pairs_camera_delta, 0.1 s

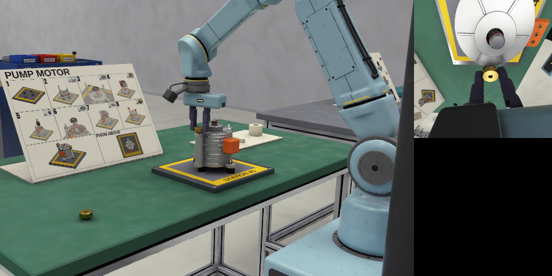R -30 -31 1218, -3 97 23, 87 13 -47, 24. Camera 382, 2 -97 -23

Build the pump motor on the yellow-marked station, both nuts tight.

position x=+3 y=-1 z=+4 rotation rx=-0.6 ry=+26.8 rz=+6.2 grip=-8
